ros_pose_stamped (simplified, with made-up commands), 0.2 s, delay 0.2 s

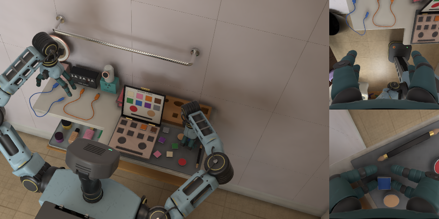R 523 -254 9, -8 -21 -97, -94 35 0, 22, tips 19 -20 108, 19 19 108, -19 21 109, -19 -21 108. L 393 309 321, 0 0 -100, 0 -100 0, 112, tips 19 66 131, 19 -66 131, -19 -66 131, -19 66 131. Base. Camera -403 -338 1525, 57 15 -81, 32 -94 6
right_pose: {position: {x: 0.5229, y: -0.2536, z: 0.0089}, orientation: {x: 0.568, y: -0.815, z: 0.066, w: 0.094}}
right_gripper: {position: 0.0224}
right_thumb: {thumb_x: 0.0186, thumb_y: -0.0195, thumb_z: 0.1083}
right_index: {index_x: 0.0186, index_y: 0.0191, index_z: 0.1077}
right_middle: {middle_x: -0.0186, middle_y: 0.0206, middle_z: 0.1086}
right_ring: {ring_x: -0.0186, ring_y: -0.0205, ring_z: 0.1084}
left_pose: {position: {x: 0.3925, y: 0.3087, z: 0.3214}, orientation: {x: 1.000, y: 0.000, z: -0.001, w: 0.000}}
left_gripper: {position: 0.1117}
left_thumb: {thumb_x: 0.0186, thumb_y: 0.0661, thumb_z: 0.1310}
left_index: {index_x: 0.0186, index_y: -0.0661, index_z: 0.1310}
left_middle: {middle_x: -0.0186, middle_y: -0.0661, middle_z: 0.1310}
left_ring: {ring_x: -0.0186, ring_y: 0.0661, ring_z: 0.1310}
base: {forward: 0.0000, left: 0.0000, turn_left: 0.000}

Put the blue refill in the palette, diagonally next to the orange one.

right_pose: {position: {x: 0.5176, y: -0.2374, z: 0.0275}, orientation: {x: 0.538, y: -0.836, z: 0.060, w: 0.094}}
right_gripper: {position: 0.0175}
right_thumb: {thumb_x: 0.0186, thumb_y: -0.0183, thumb_z: 0.1073}
right_index: {index_x: 0.0186, index_y: 0.0161, index_z: 0.1067}
right_middle: {middle_x: -0.0186, middle_y: 0.0156, middle_z: 0.1066}
right_ring: {ring_x: -0.0186, ring_y: -0.0155, ring_z: 0.1064}
left_pose: {position: {x: 0.3924, y: 0.3086, z: 0.3214}, orientation: {x: 1.000, y: 0.000, z: -0.001, w: 0.000}}
base: {forward: -0.0001, left: -0.0002, turn_left: 0.000}
